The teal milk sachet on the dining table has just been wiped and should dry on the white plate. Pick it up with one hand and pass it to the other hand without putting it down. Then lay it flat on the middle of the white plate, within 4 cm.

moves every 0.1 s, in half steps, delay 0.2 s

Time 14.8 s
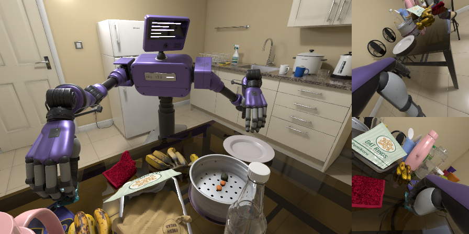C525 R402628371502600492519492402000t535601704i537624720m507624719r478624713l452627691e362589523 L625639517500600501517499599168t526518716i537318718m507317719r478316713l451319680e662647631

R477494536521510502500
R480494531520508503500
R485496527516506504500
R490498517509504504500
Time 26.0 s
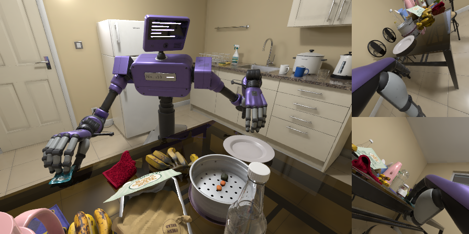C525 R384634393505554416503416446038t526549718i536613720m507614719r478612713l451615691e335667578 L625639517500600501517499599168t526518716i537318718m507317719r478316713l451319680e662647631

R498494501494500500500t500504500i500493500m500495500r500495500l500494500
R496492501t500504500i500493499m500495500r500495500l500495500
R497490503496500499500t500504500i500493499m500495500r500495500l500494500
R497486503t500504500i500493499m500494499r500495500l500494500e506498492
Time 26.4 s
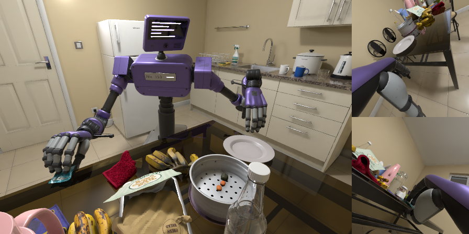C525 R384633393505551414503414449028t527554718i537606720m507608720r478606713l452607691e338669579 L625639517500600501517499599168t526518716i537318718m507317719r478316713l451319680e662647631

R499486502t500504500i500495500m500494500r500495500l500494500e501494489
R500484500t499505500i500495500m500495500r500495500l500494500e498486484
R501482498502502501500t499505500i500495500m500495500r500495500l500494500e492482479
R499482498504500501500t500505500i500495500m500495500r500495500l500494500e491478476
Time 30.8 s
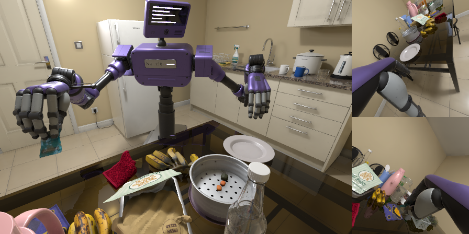C525 R389578383513578439517438424000t525564719i537588720m507588719r478588713l452592691e333602552 L625612516500600500517500599168t526518716i537318718m507317719r478316713l451319680e664622629

R501462502t502514497e520458498 L499458502e509450489
R501458502t502514496e520456498 L501458502e511448487
R501458504t502515496e518456497 L501460502e509448489
R501458504t502516495e518456497 L501460504e509448489
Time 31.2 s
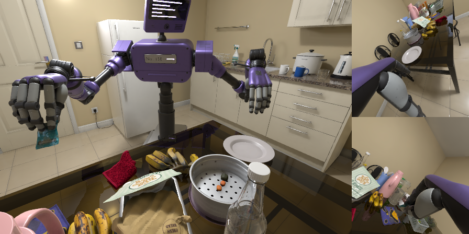C525 R389570383513578439517438424000t525564719i537588720m507588719r478588713l452592691e334593553 L625603516500600500517500599168t526518716i537318718m507317719r478316713l451319680e664614629

R501462504t502517495i499494498m500498499e520458496 L501458504e509450487
R501462502t501514496i499495498m500499500e520456496 L501458502e509450487
R501460502e520456496 L501460502500500500500e509448487
R499458502e520454496 L501460502e509446487
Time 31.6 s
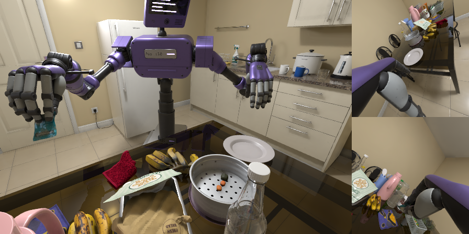C525 R390562383513578439517438424000t525563719i537588720m507588718r478588713l452592691e336584554 L625595517500600500517500599168t526518716i537318718m507317719r478316713l451319680e664606629

R501458504e522452496 L501456502e509446487
R501462504e524454495 L499458502e507448490
R502468501e524458497 L501466504e505452495
R501480502e522470496 L501480504e505464495
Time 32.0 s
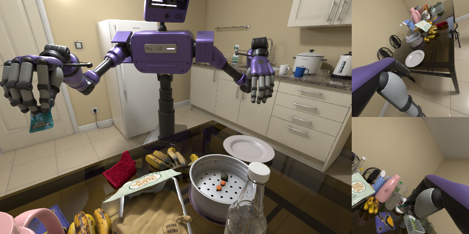C525 R389554383513578439517438424000t525563719i537588720m507588719r478588713l452592691e338576555 L625586516500600500517500599168t526518716i537318718m507317719r478316713l451319680e664597629

Rt502516496e521486492 L501490502e505478490
Rt502515496 L499498502500500500500e508486485
hold
hold
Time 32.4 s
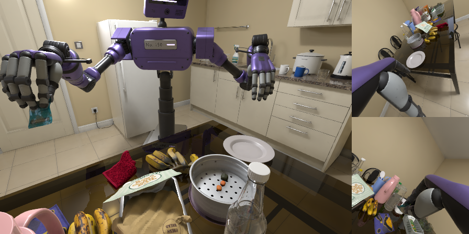C525 R389553383513579439517438423000t526564719i537588720m507588719r478588713l452592691e340573556 L625584516500600500517500599168t526518716i537318718m507317719r478316713l451319680e663594630

hold
hold
hold
hold
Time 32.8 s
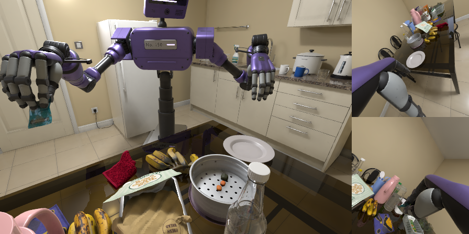C525 R389552383513578439517438424000t526563719i537588720m507588719r478588713l452592691e340573556 L625584517500600500517500599168t526518716i537318718m507317719r478316713l451319680e663594630

hold
hold
hold
hold
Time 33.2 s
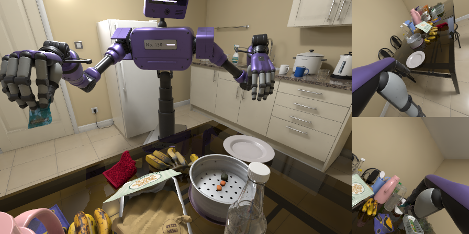C525 R389552383513578439517438424000t526563719i537588720m507588719r478588713l452592691e340573555 L625584517500600500517500599168t526518716i537318718m507317719r478316713l451319680e663594630

hold
hold
hold
hold
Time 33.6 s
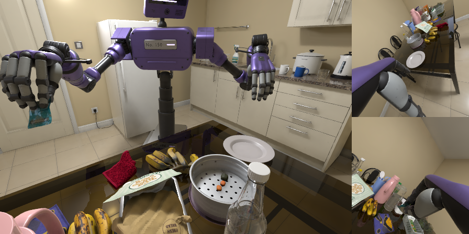C525 R389552383513578439517438424000t526563719i537588720m507588719r478588713l452592691e340573555 L625584517500600500517500599168t526518716i537318718m507317719r478316713l451319680e663594630

hold
hold
hold
hold
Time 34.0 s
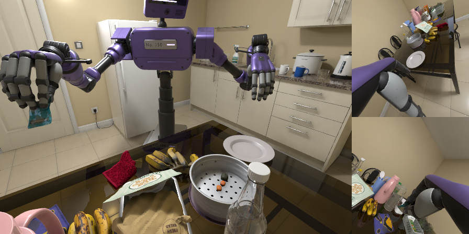C525 R389552383513578439517438424000t527563719i537588720m507588719r478588713l452592691e340573555 L625584517500600500517500599168t526518716i537318718m507317719r478316713l451319680e663594630

hold
hold
hold
hold
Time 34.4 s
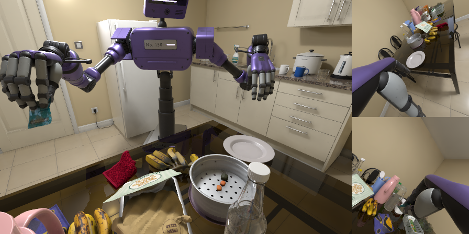C525 R389552383513578439517438424000t527563719i537588720m507588719r478588713l452592691e340573555 L625584517500600500517500599168t526518716i537318718m507317719r478316713l451319680e663594630

hold
Rt500515496
hold
hold
